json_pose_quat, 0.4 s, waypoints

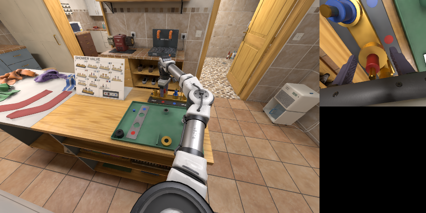R 897 154 928, 1 0 -100, -98 21 -1, 67. Base. Camera 251 21 1381, 72 19 -67, 25 -97 0
{"arm": {"position": [0.897, 0.154, 0.928], "rotation": [0.004, -0.628, 0.778, -0.005], "gripper": 0.067}, "base": [0.000, 0.000, 0.000]}

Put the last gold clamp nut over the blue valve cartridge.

{"arm": {"position": [0.877, 0.149, 0.991], "rotation": [0.004, -0.710, 0.704, -0.008]}}
